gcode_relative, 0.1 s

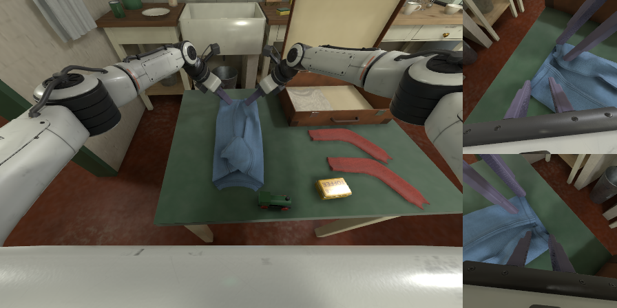R 722 -87 28, 38 43 -82, 75 -66 0, 39. L 728 24 30, 36 -45 -82, -78 -62 0, 41. Base. Head 0 55. Camera 142 0 444, 57 0 -82, 0 -100 0

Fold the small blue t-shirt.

T1 G91 G1 X0.5 Y0.2 Z-0.6
T2 G91 G1 X0.1 Y-0.4 Z-0.4
